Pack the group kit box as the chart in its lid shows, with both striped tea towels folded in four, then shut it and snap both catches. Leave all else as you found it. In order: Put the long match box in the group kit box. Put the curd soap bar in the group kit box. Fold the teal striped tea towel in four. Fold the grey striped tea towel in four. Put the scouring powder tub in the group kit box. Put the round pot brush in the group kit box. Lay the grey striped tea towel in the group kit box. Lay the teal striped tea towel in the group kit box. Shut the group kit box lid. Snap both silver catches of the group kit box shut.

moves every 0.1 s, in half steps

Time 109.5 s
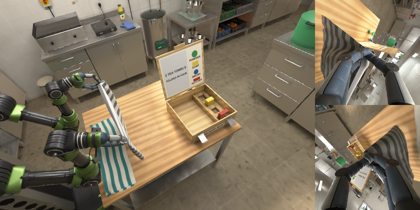C550 R446644325560573532421561509000t500495644i512506647m488502646e390699305 L394644423572558539537421549000t500503644i512500645m488493648e324709388

hold
hold
hold
hold
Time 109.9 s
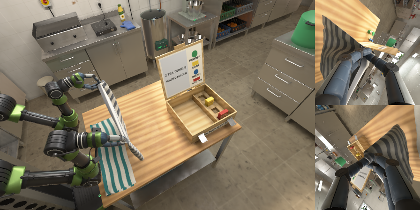C550 R446644325560573532421561509000t500495644i512506647m488502646e390699305 L394644423572558539537421549000t500503644i512500645m488493648e324709388

hold
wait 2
R498502499 L498504501
R500504500499498498500 L498510501
R501512502497496495500 L499522502499500502500
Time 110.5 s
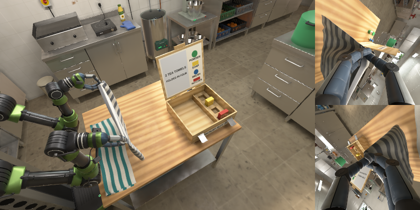C550 R446645325560573532421561508000t500495644i512506647m488502646e390700305 L394646423572558538537421549000t500503644i512500645m488493648e324709388

R501516502498496493500 L501532504
R503522503498494491500 L505542505497500503500
R505526504499494489500 L507548506497500503500
R507530504497494489500 L509552507496500505500
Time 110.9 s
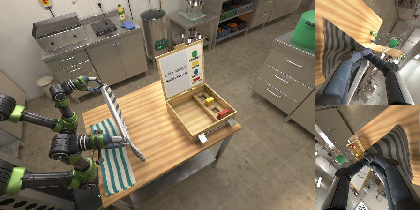C550 R448649325563570534424565505000t500495644i512506647m488502646e385705303 L395653424571560538539423550000t500503644i512500645m488493648e319713388

R510532507497494489500 L510554507498500506500
R516534511498494491500 L516552511496500507500
R521536514 L521550514496500507500
R529538516499498498500 L530548519495502509500
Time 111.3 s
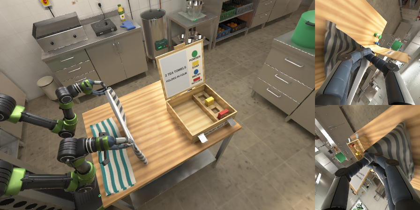C550 R451655327565568535427568502000t500495644i512506647m488502646e379711301 L398662425568564537542425552000t500503644i512500645m488493648e314716388

R536538520498498501500 L536548520495502509500
R542540522 L541548524495500509500
R543540524497500503500 L543546524493500509500
R547542526496500505500 L548544528493500509500
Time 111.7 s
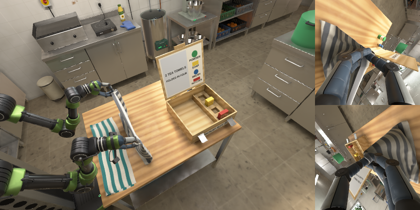C550 R458662331563570534426567501000t500495644i512506647m488502646e376713301 L406671429564569534546430554000t500503644i512500645m488493648e314716389

R551542527496500505500 L552544529493500510500
R556542530496500507500 L555544532495500511500
R560544531496500507500 L559544533495500509500
R559544533495500509500 L559544533495500509500
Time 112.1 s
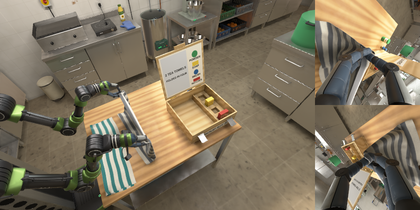C550 R468670337560573532423563499000t500495645i512507647m488502646e376712302 L416679434560574532551435556000t500503644i512500645m488493648e317714391

R559546533493500509500 L561542534496500507500
R559544533494500507500 L559540533496500507500
R560546531496500507500 L559542533496500507500
R560546531496500507500 L559540533496500507500
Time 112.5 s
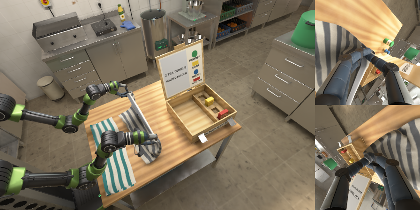C550 R479679342556578530419559497000t500495645i512507647m488502646e379710304 L426687440556577530554439558000t500503644i512500645m488493648e321710394

R560548531496500507500 L559542533496500507500
R560548531496500505500 L559540533496500507500
R558548531496502505500 L557540533496500505500
R552542529496502505500 L552536531496500505500
